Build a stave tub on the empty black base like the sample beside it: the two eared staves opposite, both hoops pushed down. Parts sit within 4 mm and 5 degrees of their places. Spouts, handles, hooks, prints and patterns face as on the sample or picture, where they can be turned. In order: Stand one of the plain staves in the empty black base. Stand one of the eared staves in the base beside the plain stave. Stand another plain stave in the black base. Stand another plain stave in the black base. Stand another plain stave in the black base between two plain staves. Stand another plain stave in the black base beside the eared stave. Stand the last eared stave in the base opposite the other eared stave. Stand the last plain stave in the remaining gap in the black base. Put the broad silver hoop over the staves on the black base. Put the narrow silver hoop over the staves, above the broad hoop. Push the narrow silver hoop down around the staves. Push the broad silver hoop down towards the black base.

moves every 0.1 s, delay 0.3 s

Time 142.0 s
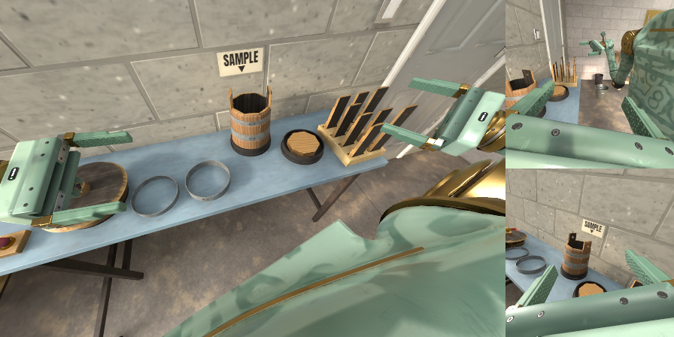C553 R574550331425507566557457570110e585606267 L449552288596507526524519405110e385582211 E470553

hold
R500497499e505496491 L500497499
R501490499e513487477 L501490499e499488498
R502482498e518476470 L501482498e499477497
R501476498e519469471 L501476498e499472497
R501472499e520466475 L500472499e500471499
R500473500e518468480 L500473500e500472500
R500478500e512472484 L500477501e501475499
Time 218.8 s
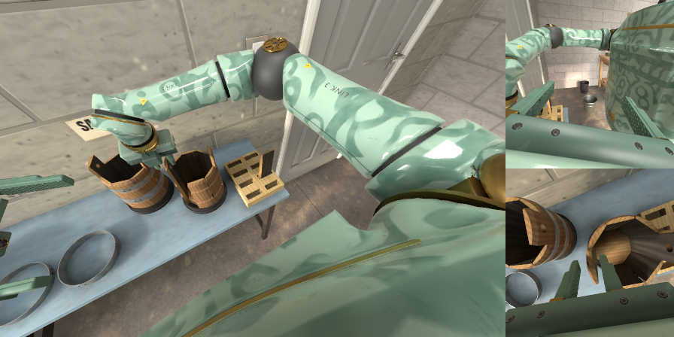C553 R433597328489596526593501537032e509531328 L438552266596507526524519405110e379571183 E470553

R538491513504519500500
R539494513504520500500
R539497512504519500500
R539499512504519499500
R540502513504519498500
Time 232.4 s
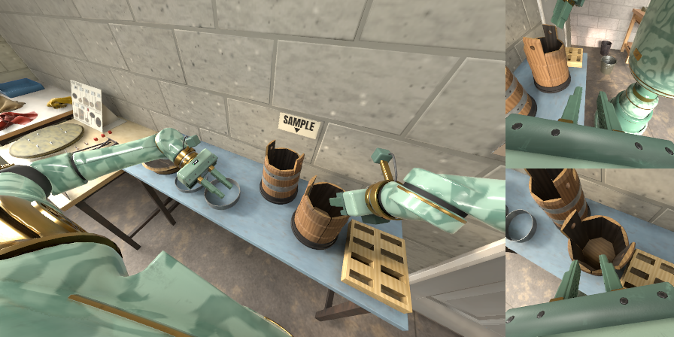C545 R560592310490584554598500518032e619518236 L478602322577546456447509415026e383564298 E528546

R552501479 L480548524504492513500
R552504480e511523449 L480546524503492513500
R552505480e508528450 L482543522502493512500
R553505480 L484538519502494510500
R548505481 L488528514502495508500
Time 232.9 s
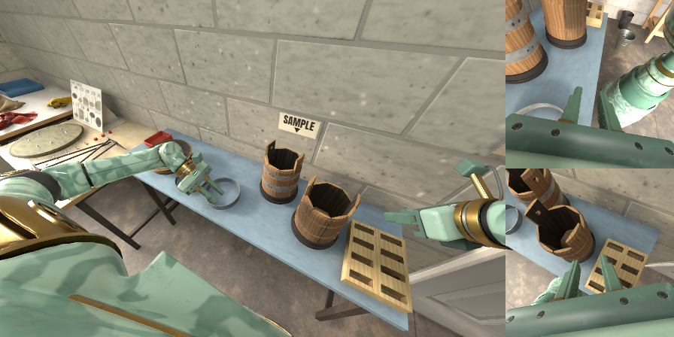C545 R587590297490584554598500518032e629524206 L467628335570565470458503409026e386570298 E528546

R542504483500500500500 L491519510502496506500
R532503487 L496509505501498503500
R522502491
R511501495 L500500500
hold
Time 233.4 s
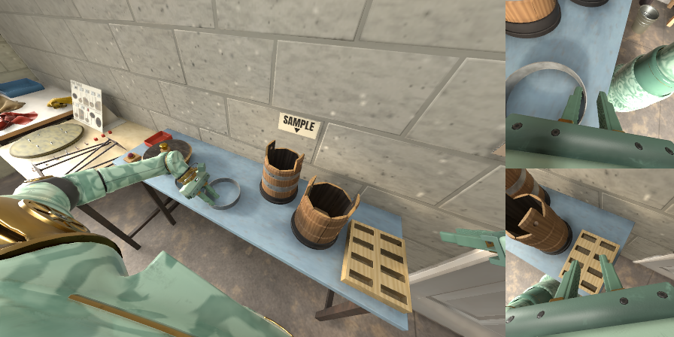C545 R612593288490584554598500517032e629533187 L460644343562575478466500406026e390575299 E528546

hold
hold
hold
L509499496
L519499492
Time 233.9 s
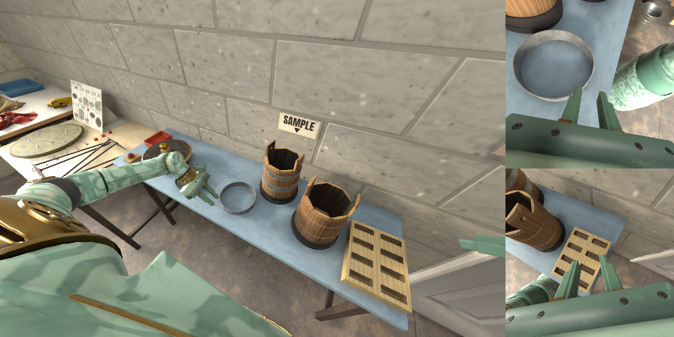C545 R616593286491584554598500517032e629533186 L460644343562575478467500406026e390575299 E528546

L526499489
L530499488
L526500489
L518500492
L509499496
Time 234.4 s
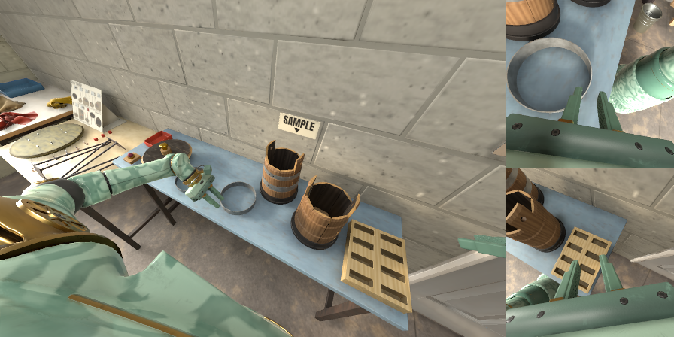C545 R616593286491584554598500517032e629533186 L468644340562575478466500406026e392577300 E528546

L503499498
hold
hold
L500507500
L500514500
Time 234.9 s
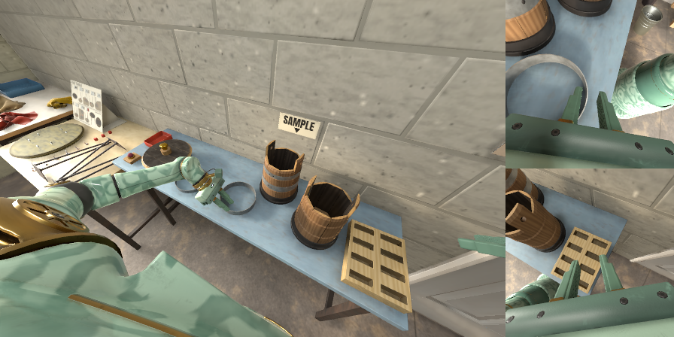C545 R616593286491584554598500517032e629533186 L475644337562575478466500406026e394579300 E528546

L500519500
L500520500
L500517500
L499511500
L500506499
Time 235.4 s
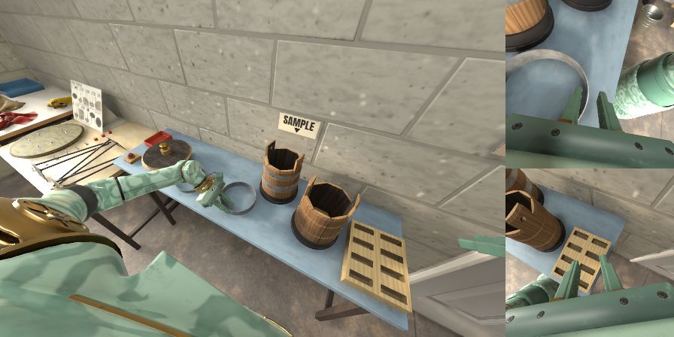C545 R616593286491584554598500517032e629533186 L475650337562575478466500406026e396583299 E528546

hold
hold
L499499500500500500475
hold
hold
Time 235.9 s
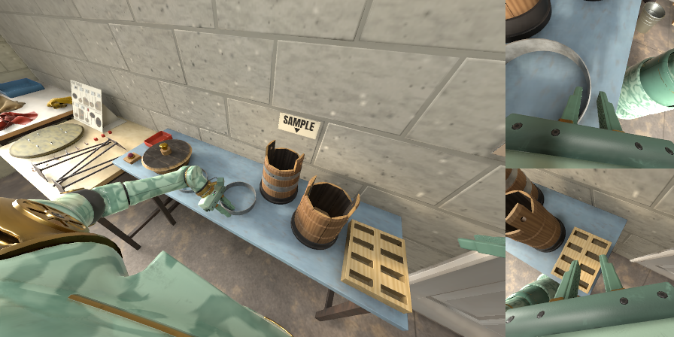C545 R616593286491584554598500517032e629533186 L475655337562575478466500406026e398585299 E528546

hold
L500498500
L500489500
L500478500
L502470498501499500500
L504465495
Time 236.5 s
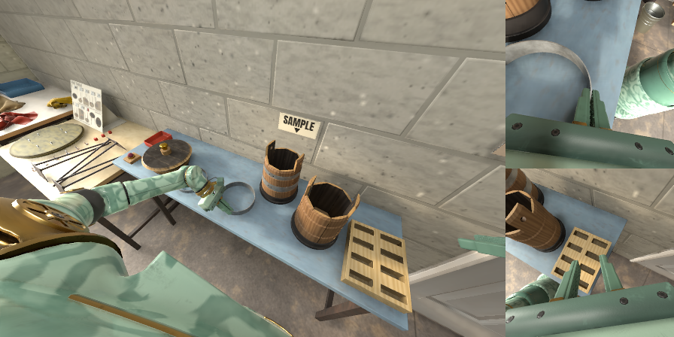C545 R616593286491584554598500517032e629533186 L475654337562575478466499406003e397584299 E528546

L508459490500498499500
L513456485500497499500
L516454481500497500500e489485499
L518453478500498500500
L520454478500498499500
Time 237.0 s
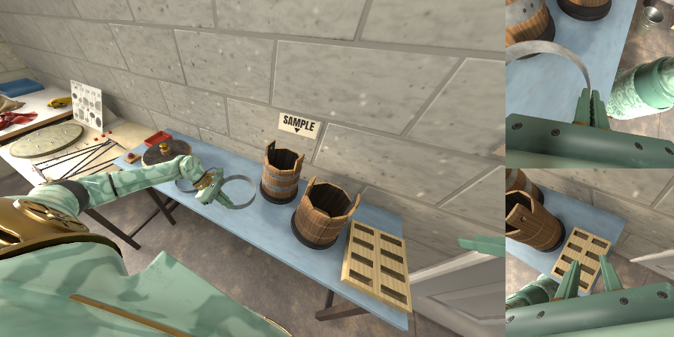C545 R616593286491584554598500517032e629533186 L478636334562576480470500405003e390574300 E528546

L523456479500497499500
L526458480500497499500
L529460480500497499500
L533462481500497499500
L537464482501497499500
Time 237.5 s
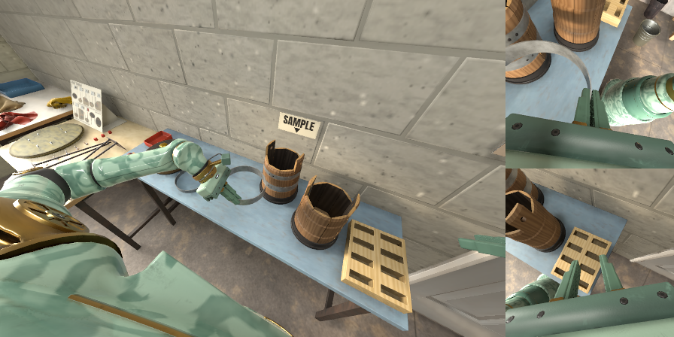C545 R616593286491584554598500517032e629533186 L489612323563576484475499403003e389569302 E528546

L540468484501497499500
L542471485500497499500
L545475486500498499500
L547479487501498500500
L550486489501497500500
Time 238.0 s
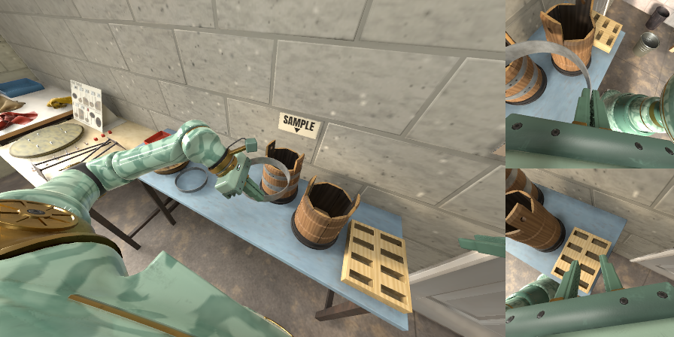C545 R616593286491584554598500517032e629533186 L508593314564576488482499402003e408577315 E528546

L551492490501497499500e559506511
L551499491501497499500
L551504493501496499500
L546509495500497499500
L539512496500497499500
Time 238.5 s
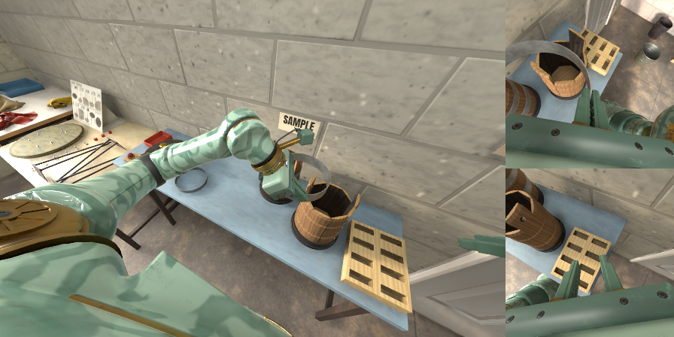C545 R616593286491584554598500517032e629533186 L535586308564576491487499401003e440579324 E528546

L528511498
L518508499e512497500
L509504500501499499500e504495502
L502501501
hold
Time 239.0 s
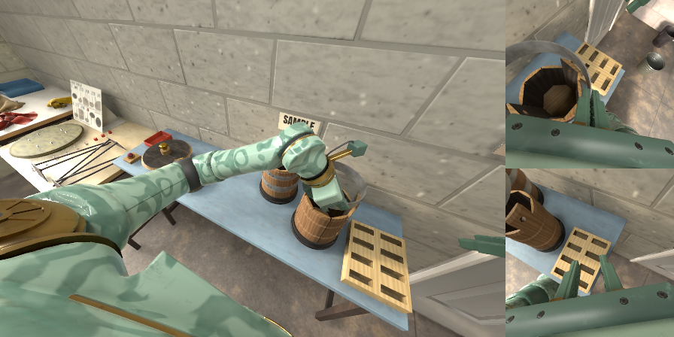C545 R616593286491584554598500517032e629533186 L556591306565576494492499400003e457580322 E528546

hold
hold
hold
L499500500
L500503500501500499500
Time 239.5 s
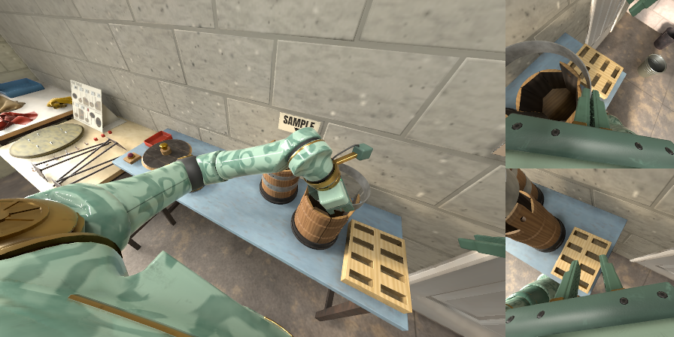C545 R616593286491584554598500517032e629533186 L558592306565575495492499400003e457579323 E528546

L500504500502500499500
L500504499
L500504499
L500505499501500499500
L500505500
L499504500
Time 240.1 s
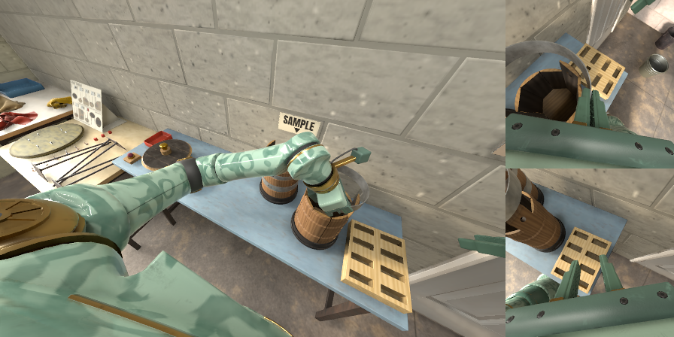C545 R616593286491584554598500517032e629533186 L558594306566575496492501400003e456581322 E528546

L499504500
L500505499
L500505499
L499504500
L499504500
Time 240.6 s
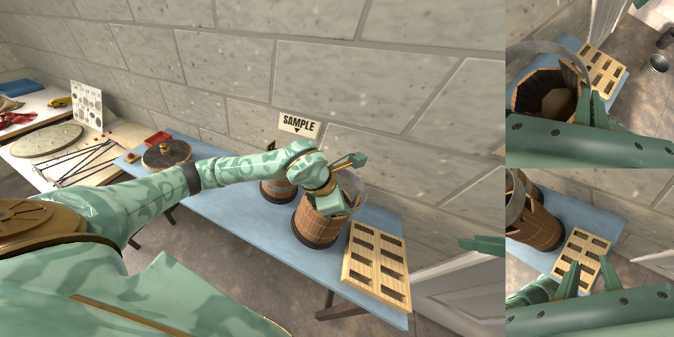C545 R616593286491584554598500517032e629533186 L558597306567575496492501400003e455583321 E528546

L500504500
L500504499
L499505499
L499505500
L499504500
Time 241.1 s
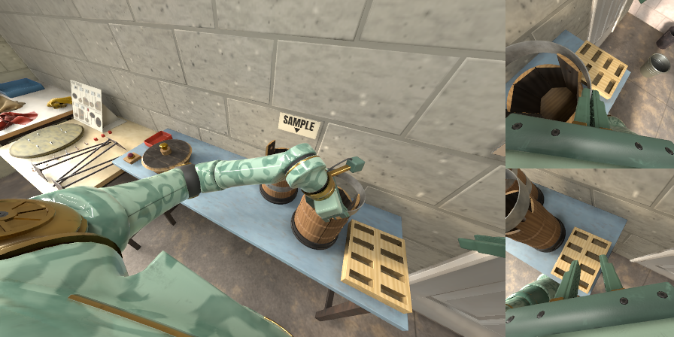C545 R616593286491584554598500517032e629533186 L558600306567575496492501400003e455584320 E528546

L500504500
L500504500
L500505499
L499505500
L499504500
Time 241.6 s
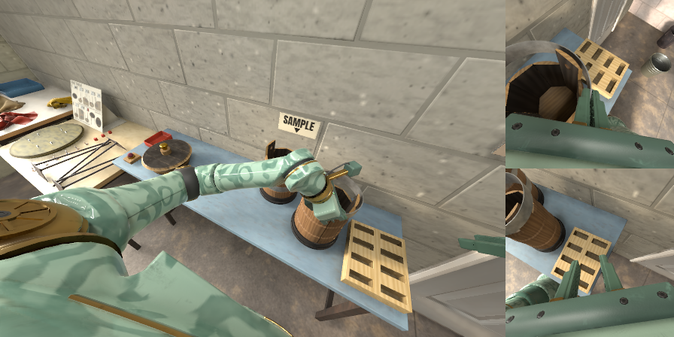C545 R616593286491584554598500517032e629533186 L558603306567575496492501400003e454586319 E528546

L499504500
L500505500
L500505500
L499504499
L499504499
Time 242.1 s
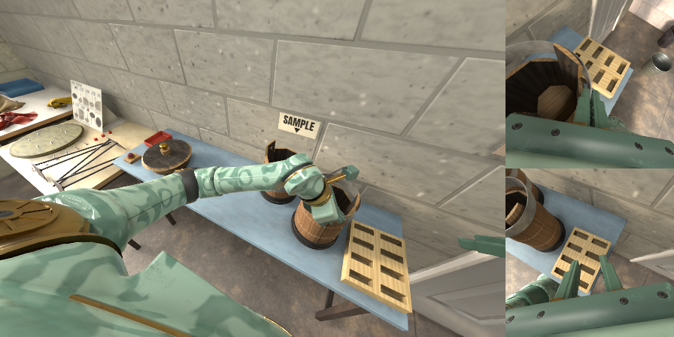C545 R616593286491584554598500517032e629533186 L558606306567575496492501400003e453587318 E528546

L499504500
L500505500
L500504500
hold
hold
